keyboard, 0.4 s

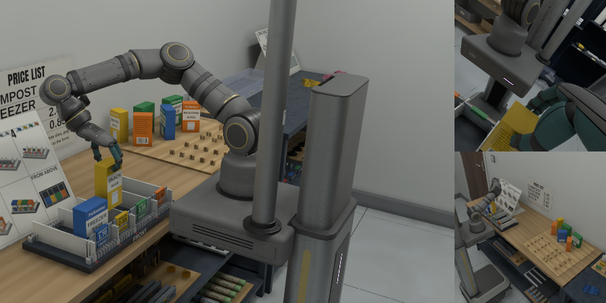R -259 544 1267, 11 97 22, 89 0 -46, 34, tips 13 15 105, 18 62 106, 3 62 105. Base. Camera 757, 2 36 93, 100 -6 0

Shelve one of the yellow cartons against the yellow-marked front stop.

> d3 f22 s3 k1 q1 l1 x15
